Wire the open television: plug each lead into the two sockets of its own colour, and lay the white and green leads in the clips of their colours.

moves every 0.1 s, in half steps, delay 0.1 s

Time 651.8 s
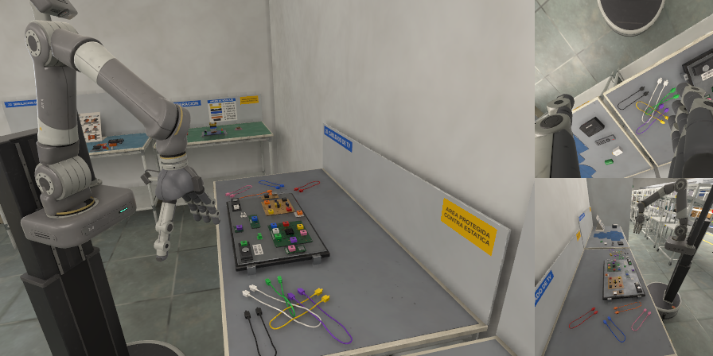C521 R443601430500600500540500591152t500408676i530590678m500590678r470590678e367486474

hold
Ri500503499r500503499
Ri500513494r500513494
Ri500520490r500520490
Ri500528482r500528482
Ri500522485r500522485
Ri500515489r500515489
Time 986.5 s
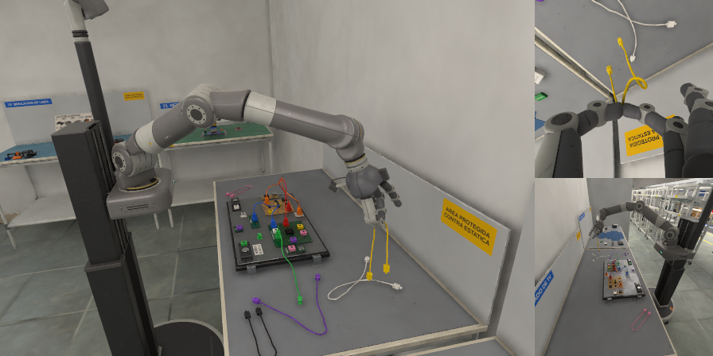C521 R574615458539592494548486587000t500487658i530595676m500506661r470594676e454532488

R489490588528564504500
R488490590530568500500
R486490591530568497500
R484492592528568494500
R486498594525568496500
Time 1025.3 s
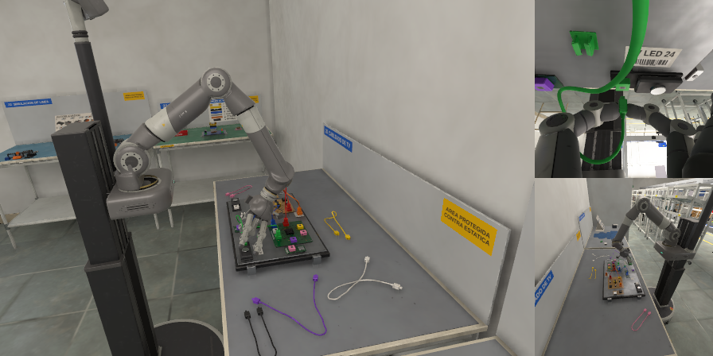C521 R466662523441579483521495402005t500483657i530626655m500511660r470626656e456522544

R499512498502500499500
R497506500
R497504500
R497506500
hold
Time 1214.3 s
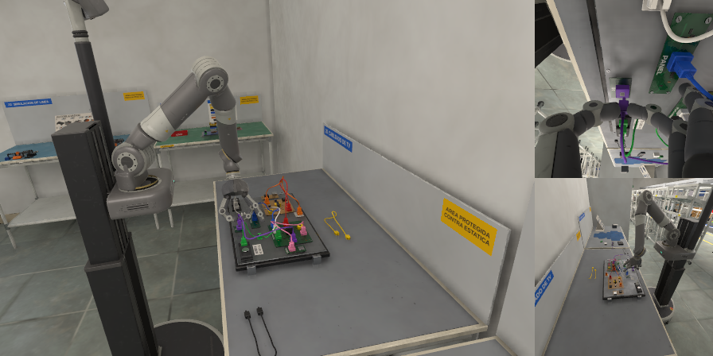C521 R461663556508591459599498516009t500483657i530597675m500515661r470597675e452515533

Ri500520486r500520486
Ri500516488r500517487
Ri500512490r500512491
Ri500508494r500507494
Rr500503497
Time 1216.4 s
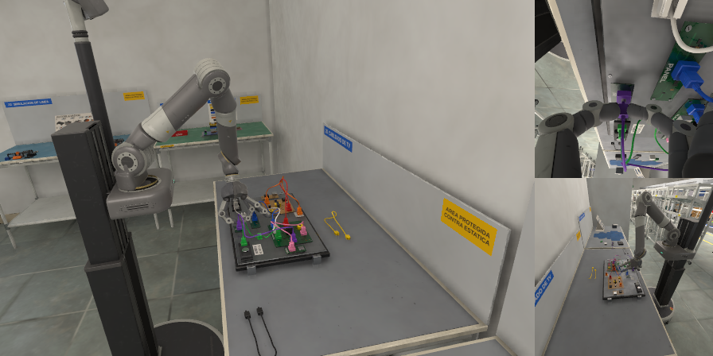C521 R460666556510591460598499521009t500482657i530626656m500515660r470626655e453517534

hold
hold
R500518493
R501522494
R500516497
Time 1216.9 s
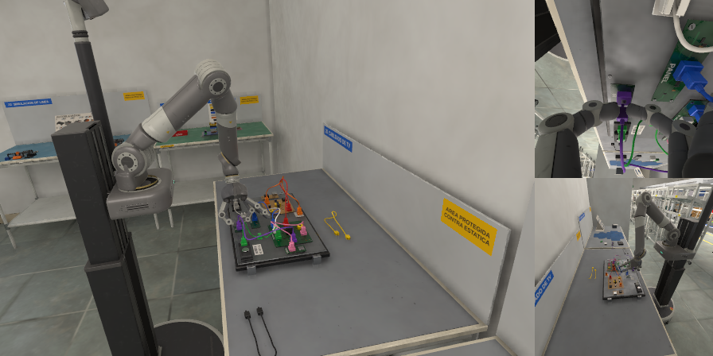C521 R460667555509591460598499520008t500482658i530626656m500513660r470626655e454518535

R500508497
Rr500500501
hold
hold
hold
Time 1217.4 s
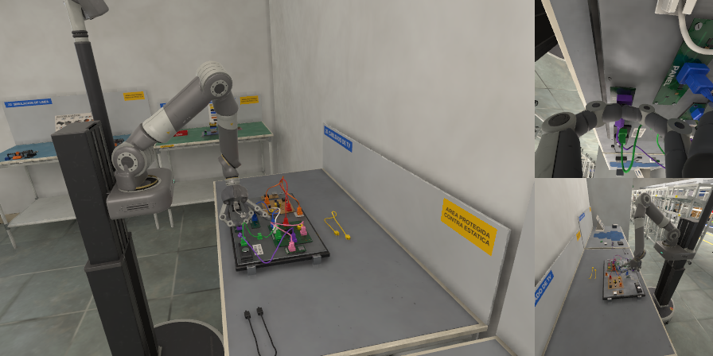C521 R460669555509591460598499520000t500487655i530626656m500504656r470627655e455519535

hold
hold
hold
hold
hold
R500492500
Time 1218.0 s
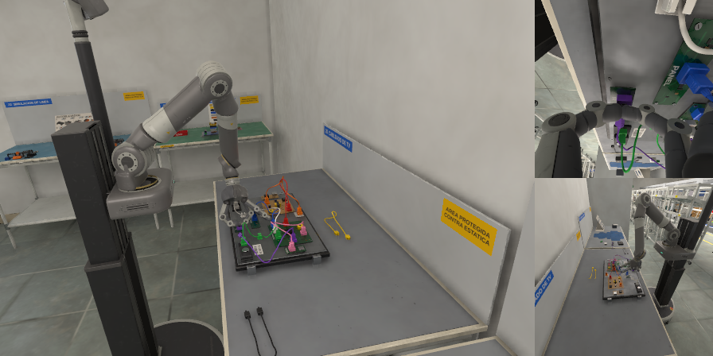C521 R460669555509591460598499520000t500487655i530626656m500504656r470626656e455519535

R500480503
R500472503e487482490
R500472503
R500484500
R500494500
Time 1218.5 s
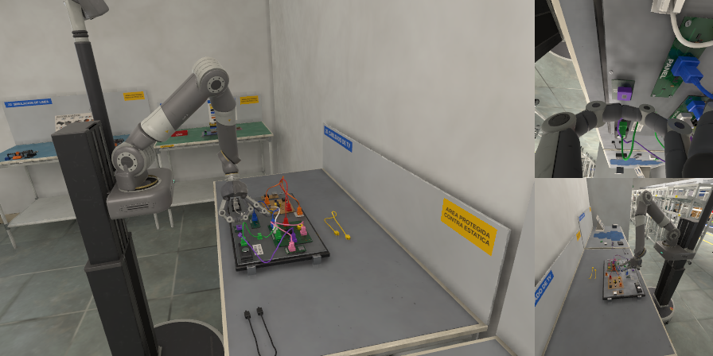C521 R460663555509591460598499520000t500487655i530625656m500504656r470626656e452515533

hold
hold
Rt500496502i500499501m500511504r500499501
Rt500488502m500519504
Rt500488502
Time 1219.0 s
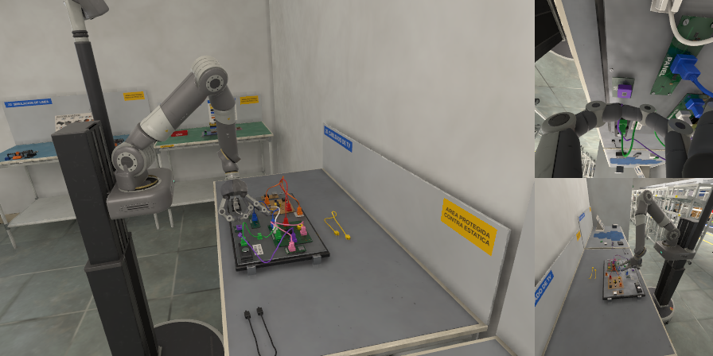C521 R460663555509591460598499520000t500486656i530625657m500508657r470626656e451515533

hold
hold
hold
hold
hold
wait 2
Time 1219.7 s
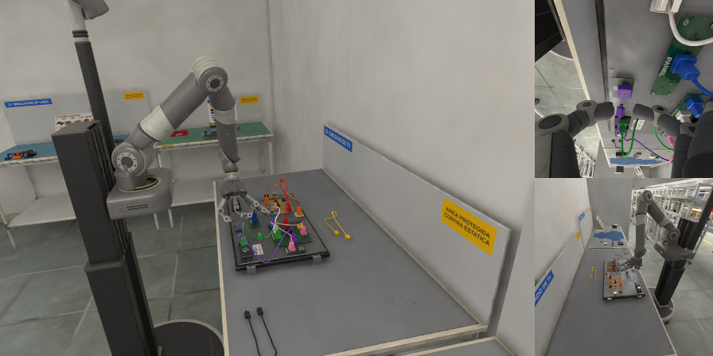C521 R460663555509591460598499520026t500474658i530625657m500523660r470625657e451515533

R501490494518500504500
R503482488535498506500e456454415
R500478477544498509500e435442414
R500480480550498510500e429446416
R502484483548498507500e441464422
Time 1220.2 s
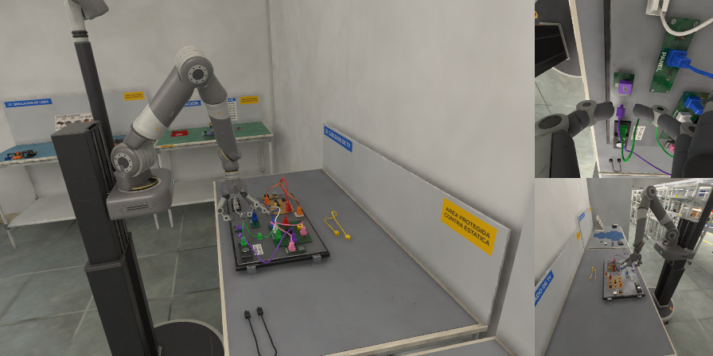C521 R460659553504599485598499521026t500474658i530625657m500523660r470625657e443507520

R503492480540498503500e457484427
R503498480534496502500e472502421
R500500483534496502500e478518404
R501502482534496499500e480532387
R501506479533494497500e477548374
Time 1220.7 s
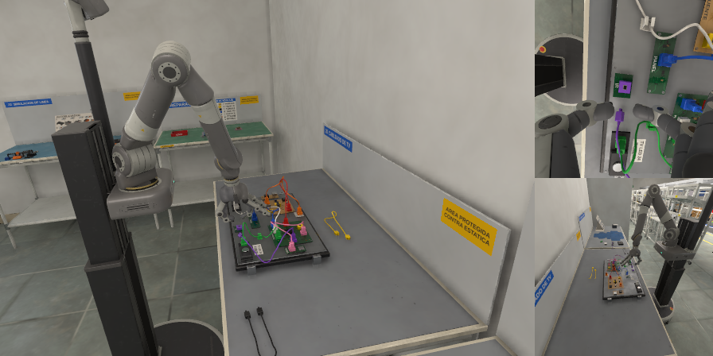C521 R460658550502598520597493524026t500474658i530625657m500523660r470625657e432503498

R501510479532492499500e473566365
R503514478530492497500e465582361
R503520475530490493500e456596365
R505524476526490491500
R506524481520492490500
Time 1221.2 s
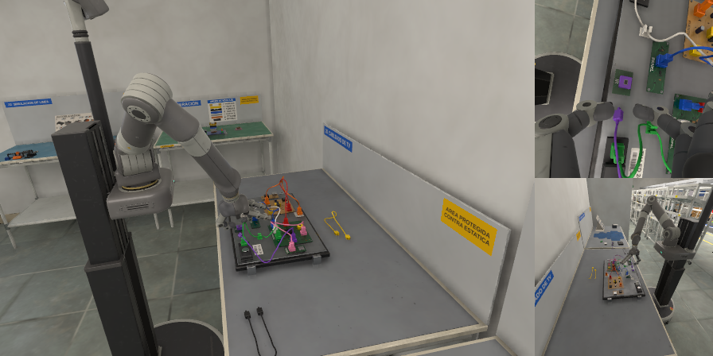C521 R461661544503588547594481528026t500474658i530625657m500523660r470625657e423522462

R504520485513494490500
R502514489508496494500
R501508494503498498500
hold
hold
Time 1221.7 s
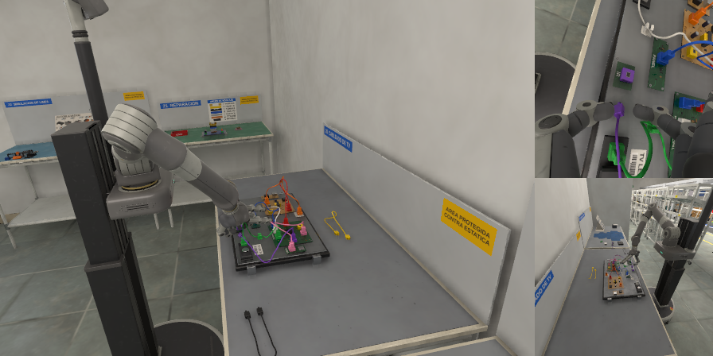C521 R462665541506583556591473530026t500474658i530625657m500523660r470625657e415538447

R500500500
hold
R500510497500500497500
R499522496502500496500
R499524496502502496500
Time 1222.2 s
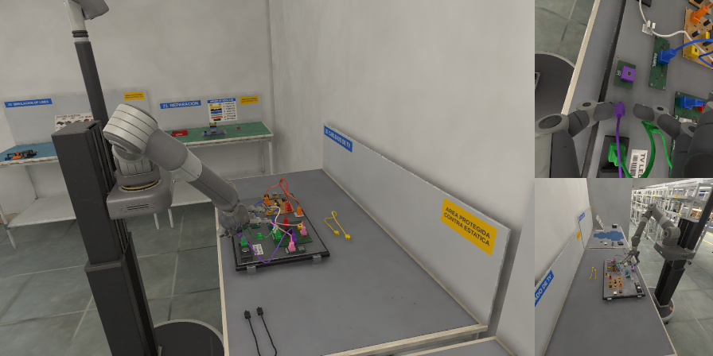C521 R462667541507583556591472530026t500474658i530625657m500523660r470625657e415538448

R500522497
R502516499
R503510500
hold
Rt500500501
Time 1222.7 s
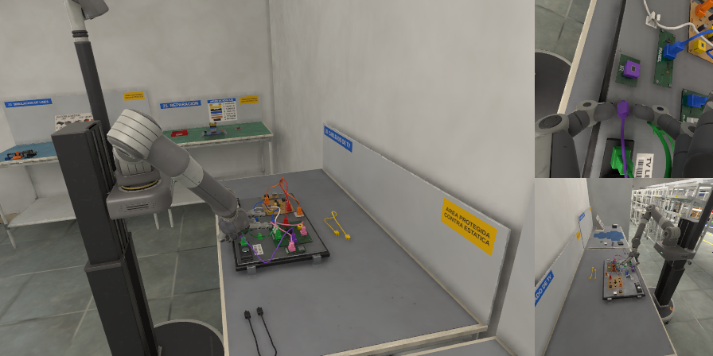C521 R462671540508582556591471529025t500475657i530625657m500523660r470625657e417541447

hold
Rt500499502
Rt500501502m500499500
Rt500504501m500495500
hold
Rt500503501m500495500
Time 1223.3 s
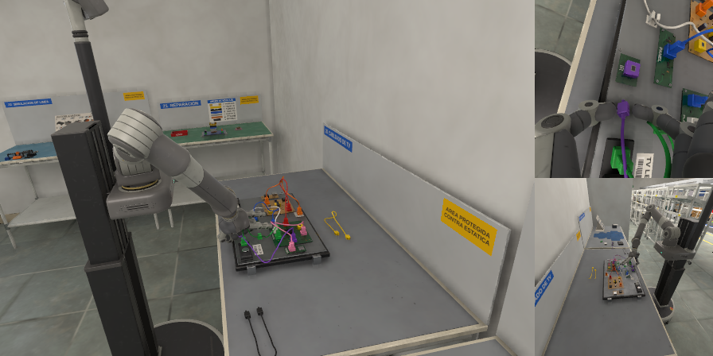C521 R462671540508583556591471529020t500478657i530625657m500521660r470625657e418541447

Rt500503501m500495500
Rm500495500
Rt500499500m500497499r500499501
Rt500502498i500497503m500493496r500496503
Rt500505497i500492507m500489494r500492507
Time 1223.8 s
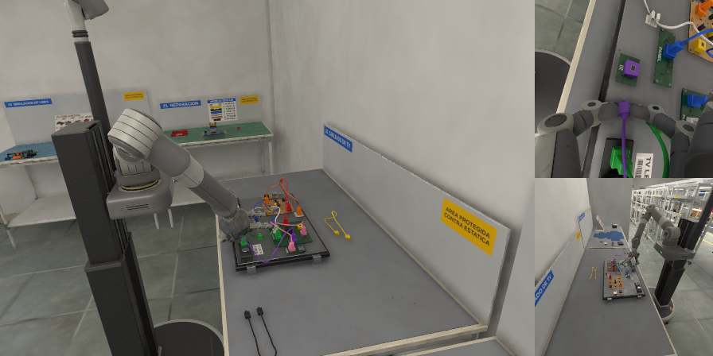C521 R462671540509582556591471529014t500480658i530625657m500517661r470625657e418541447

Ri500491508r500492507
Rt500503499i500491507m500494497r500492506
Rt500502500i500492506m500496499r500492506
hold
Ri500496503m500495498r500494504
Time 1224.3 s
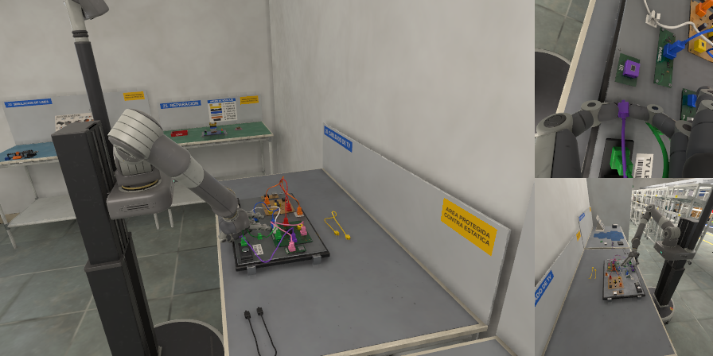C521 R462671540509582556591470529013t500481657i530613667m500516660r470613667e418541447

R498494501t500505498i500499501m500490495r500497502
R498484504500500503500t500509496i500499500m500484492r500497502
R499474508496500508500t500511495i500499500m500482490r500496502
R498468511491504512500i500498501r500495503
R499464518485508514500t500512494i500493504m500480488r500495503
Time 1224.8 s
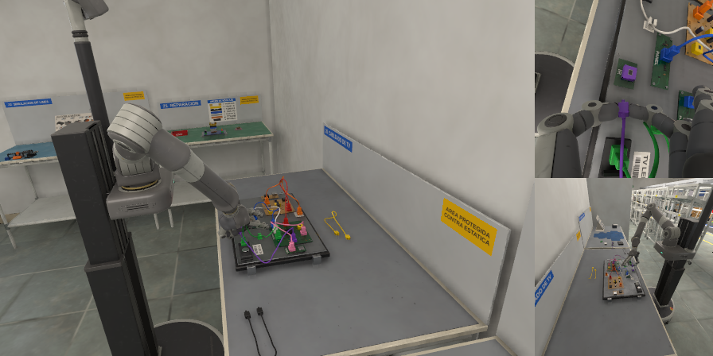C521 R462667541506584554592475529011t500482657i530609669m500515660r470607670e418538449

R495462524476510515500t500514492i500492505m500477485r500494503
R495466526468512514500t500516491m500473482e548398619
R497474530464512509500t500518489i500495503m500470479r500496502e543408633
R499482528465510504500t500520488m500467476r500496502e537422638
R497490525466508501500t500521487m500466474r500496502e527440632
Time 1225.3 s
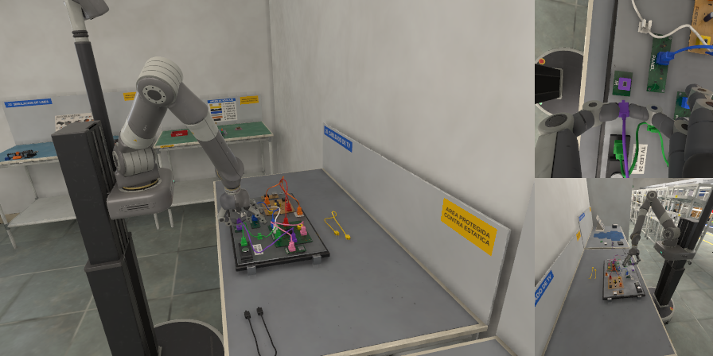C521 R461659547500595530597493523010t500482657i530601674m500515660r470600674e429513476

R497494522466506498500e524458617
R499496521466506495500r500497501e520474600
R499502518464510495500e530492590
R497508520461516495500e546514578
R500514520458518494500e558530577
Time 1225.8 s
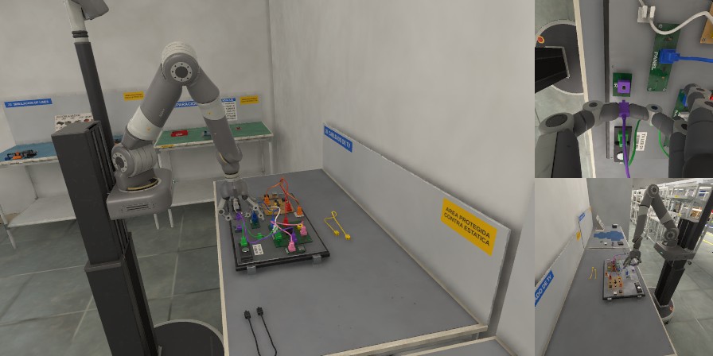C521 R460658552504600496599497516010t500483657i530600675m500515660r470595676e436504507

R500520517461520495500e558538587
R497522512464520495500e552542589
R496520508470516497500
R498514504480510500500
hold
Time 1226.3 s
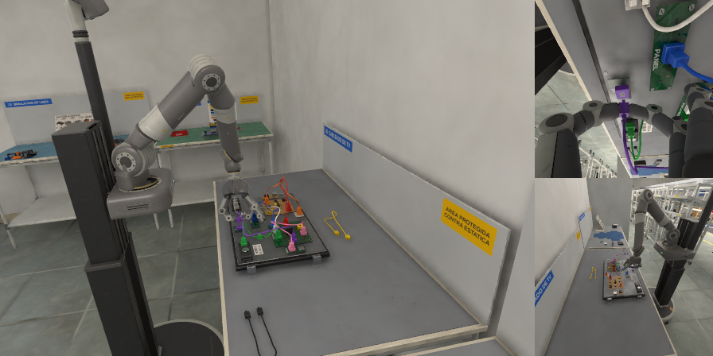C521 R460663555504593464600496501010t500483657i530600675m500515660r470595676e450513528

R497502500497502500500t500519488i500499500m500467476r500499500
Rt500516491i500497501m500472481r500495502
Rt500513493i500494503m500476485r500492503
Rt500512494i500511493m500478487r500510495
Ri500521487r500522488
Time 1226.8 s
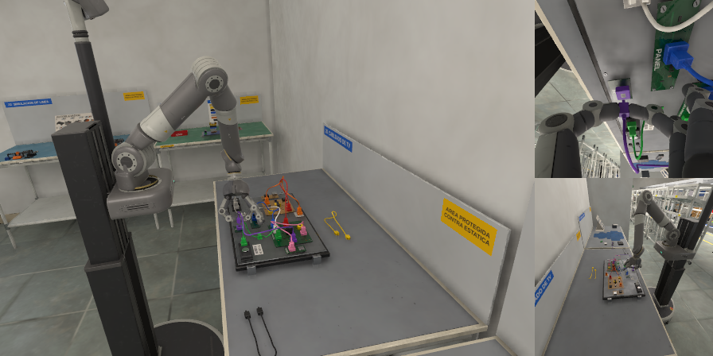C521 R460663555504592462600496499010t500482657i530596676m500515660r470590678e452515531

R500500500m500478486
Ri500520485r500521486
Ri500512490r500515489
Rr500512491
Rr500508494
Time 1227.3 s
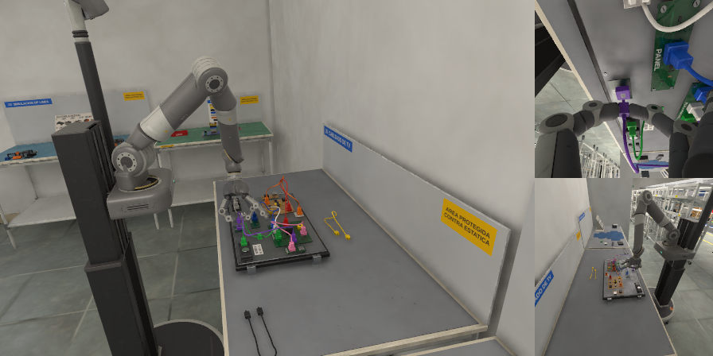C521 R460663555504592462600496499010t500482657i530624657m500515660r470620660e452515531

hold
hold
hold
R500502500504492502500
R501506502509486506500
R501506502509486506500
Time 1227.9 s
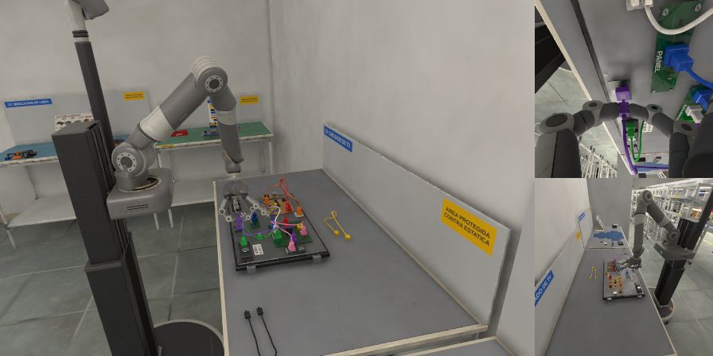C521 R460664556504593464600497503010t500482657i530626656m500515660r470626656e452515530

R500506503509486506500
R498506501
R500506497
R500506497
R502506499
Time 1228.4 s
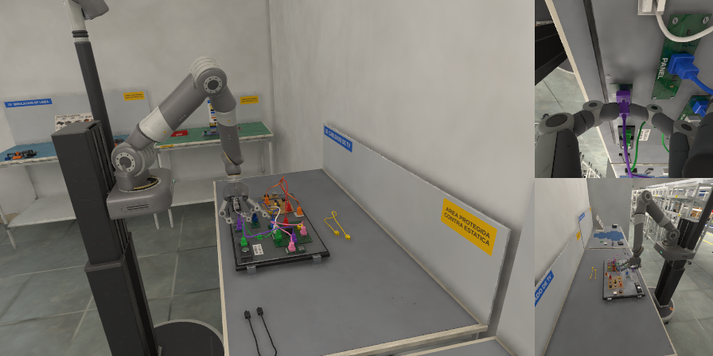C521 R460666556503595469599500511010t500482657i530626656m500515660r470626656e452515527

R500506500500498500500
R500506500
R502508499
R502510499
hold
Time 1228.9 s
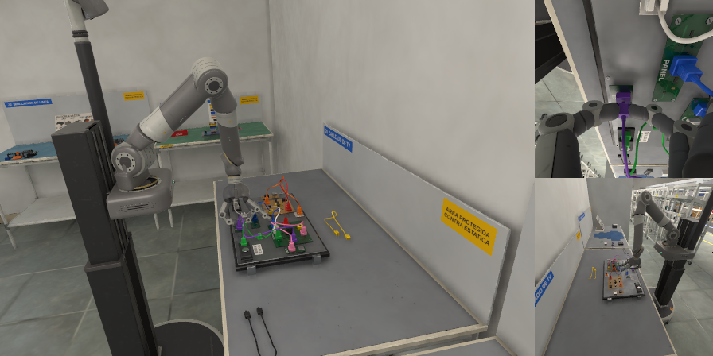C521 R460667556504595469599500512010t500482657i530626656m500515659r470626656e453516527

hold
R500518497
R500526497
R502522496
R500512497r500499500
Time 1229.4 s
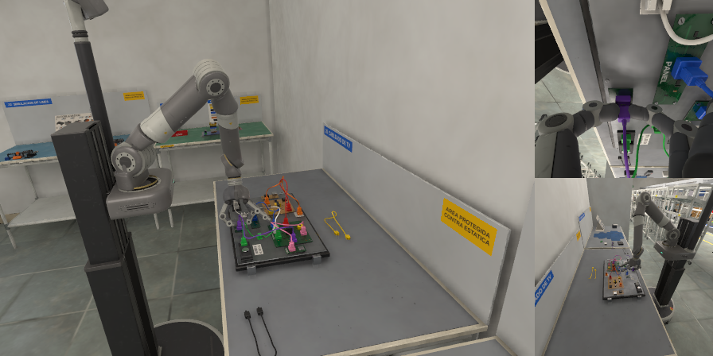C521 R460669555504595469599499512009t500483655i530626656m500515658r470627654e454517528

Rr500502497
Rr500504496
Rr500507493
Rr500506494
R500512497r500502498
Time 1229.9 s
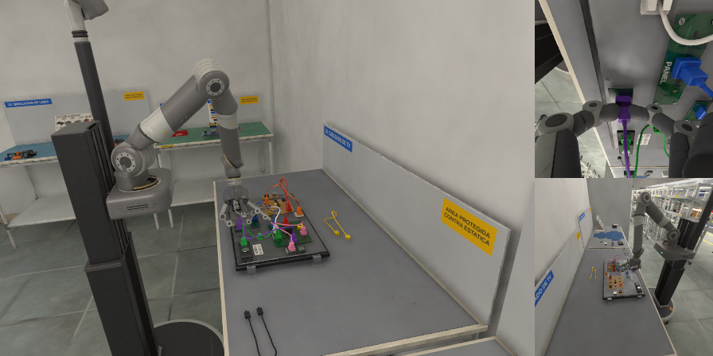C521 R460669555504595469599499512009t500483655i530626656m500515658r470629653e454517528

hold
hold
hold
hold
hold
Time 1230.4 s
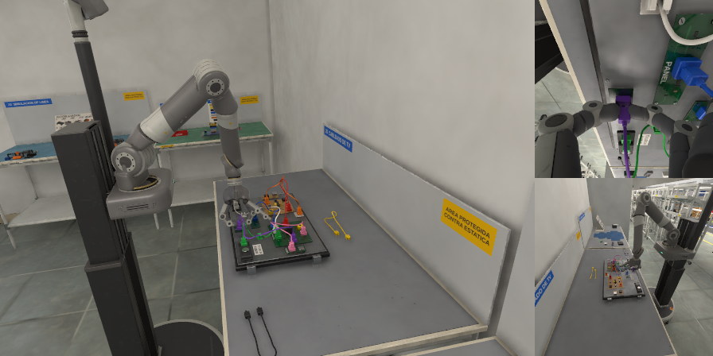C521 R460669555504595469599499512009t500483655i530626656m500515658r470630652e454517528

hold
R500516497
R502520496
R502520496
hold
hold
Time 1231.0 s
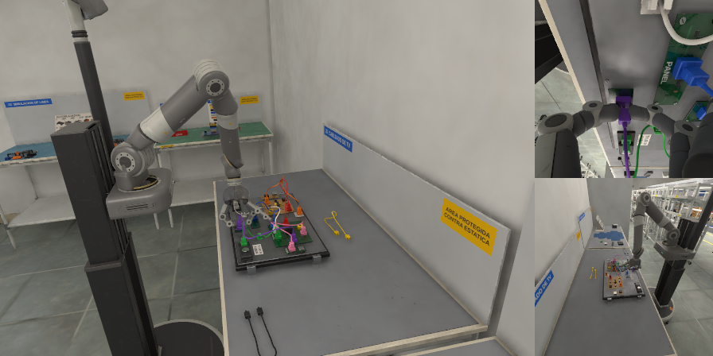C521 R460669555504595470599499512009t500483654i530626656m500515657r470630652e454517528

hold
hold
hold
hold
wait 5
R502504499
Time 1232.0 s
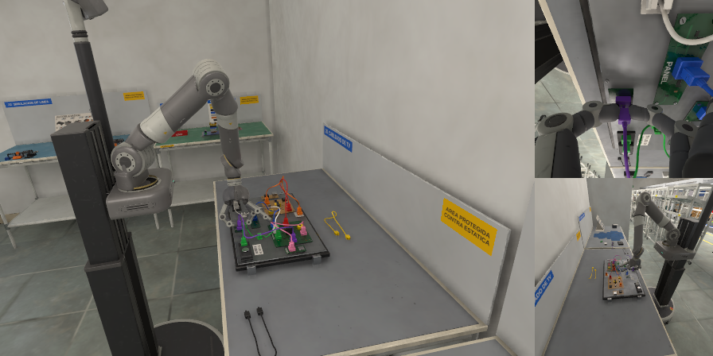C521 R460669555505595470599499512009t500483654i530626656m500515657r470630652e454517528

R502490499
R500476500r500495505
R500470503r500496504
R500480500
R500494500e500500493
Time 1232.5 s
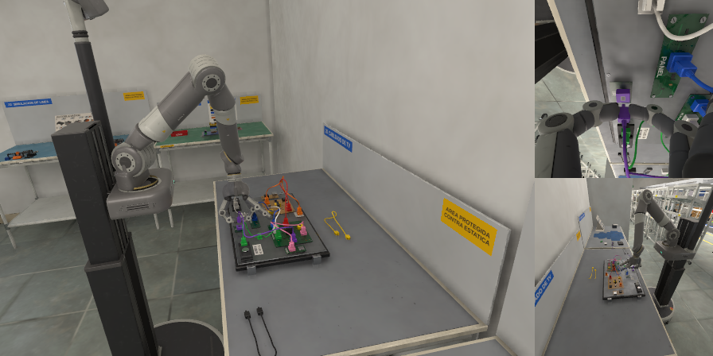C521 R460664556504595469599500512009t500483656i530626656m500515659r470627655e451514527

hold
hold
hold
hold
hold
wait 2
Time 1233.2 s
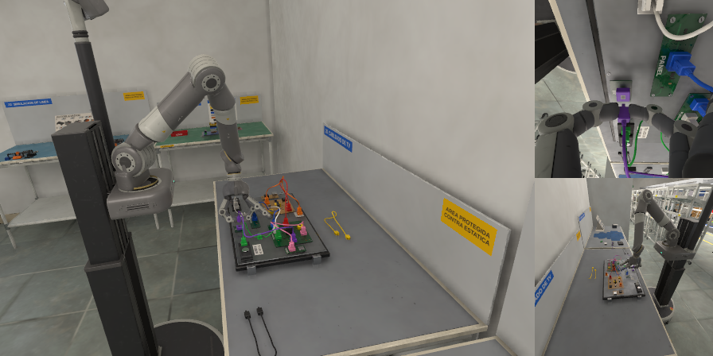C521 R460664556504595469599500512009t500482657i530626656m500515659r470626656e450514526

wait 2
R501494492517498500500
R502490483536496501500
R502488476547494502500e446460408
R502492473551492501500e442464416
R503498478546492501500e454480422
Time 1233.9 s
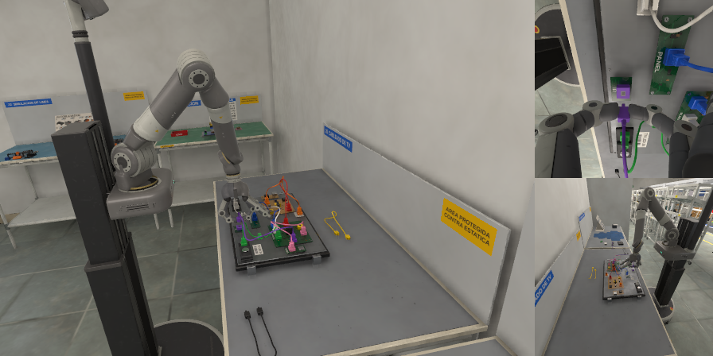C521 R460662553504599491599498514010t500482657i530626656m500515659r470626656e443508513

R504502479537494499500e470502425
R504506479532494499500e480520414
R503508478530494500500e482536393
R503512478532494499500e477554377
R505516476530494497500e470572365
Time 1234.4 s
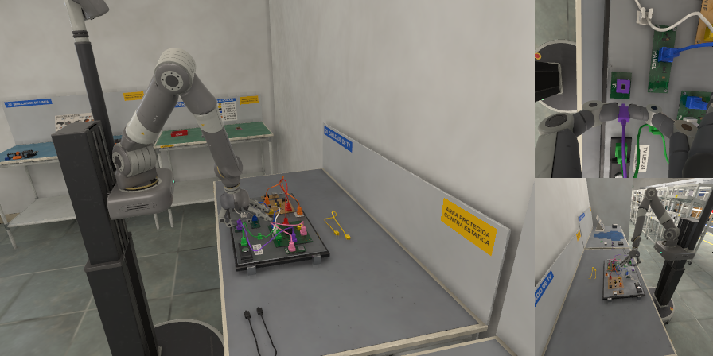C521 R461663548503597525598492520010t500482657i530626656m500515659r470626656e435509489

R505520476528494494500e466578375
R504526479521494491500
R502526486514496492500
R501524492509498496500
R501518494506500498500
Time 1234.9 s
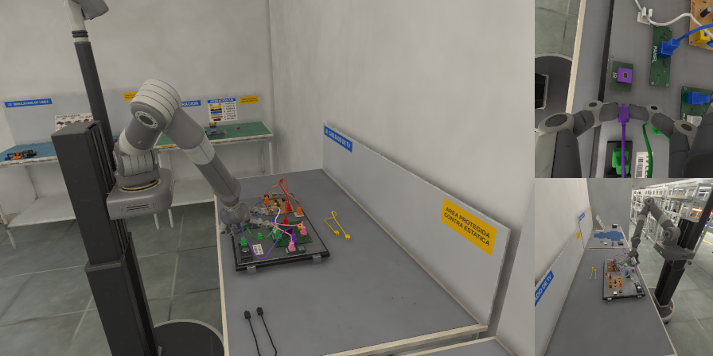C521 R462668543507588547596481522010t500482657i530626656m500515659r470626656e428528461

R502512499
R501506502
Rr500499500
Rr500501499
Rr500500499
